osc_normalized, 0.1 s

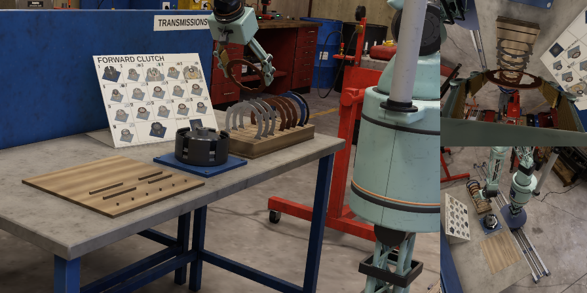R 534 30 233, 4 -59 -80, 100 4 2, 137. Camera -522 1673 535, 55 -79 -27, -81 -59 8

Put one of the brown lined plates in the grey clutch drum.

[-0.002, 0.095, -0.023, -0.104, -0.004, 0.005, -0.46]
